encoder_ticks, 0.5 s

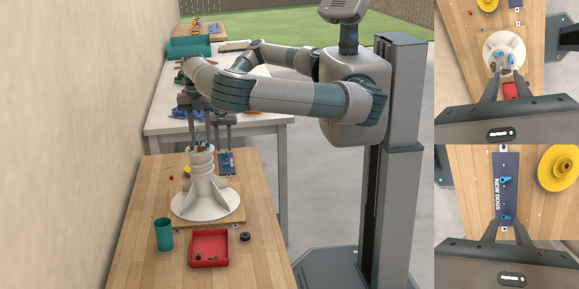R joints 90 64 -110 120 -100 73 -25, 487 -361 52, 0 0 -100, 99 -13 0, 39. L joints 108 24 -96 103 106 -88 -12, 565 65 282, 0 0 -100, -100 -1 0, 39. Torso joints 632. Base. Camera 496 1434 869, 1 -91 -41, -100 2 -8
3077,2779,794,3415,907,2877,1765,39,3274,2326,954,3217,3253,1049,1911,39,632,0,0,2048

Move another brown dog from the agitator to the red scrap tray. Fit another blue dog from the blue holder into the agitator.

3050,2773,788,3405,884,2855,1764,39,3256,2327,946,3227,3233,1062,1918,39,632,0,0,2048
